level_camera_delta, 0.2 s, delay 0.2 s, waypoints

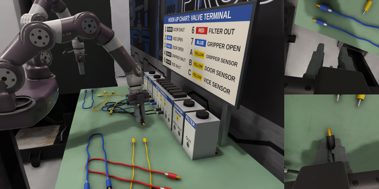R -10 401 749, 15 94 -29, -91 1 -42, 14. L -408 285 1204, 0 100 1, 41 1 -91, 30. Base. Camera 448, 0 35 94, 100 1 0

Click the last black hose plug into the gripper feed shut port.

R476426456514458511486 L500500500500500500500 B500500500
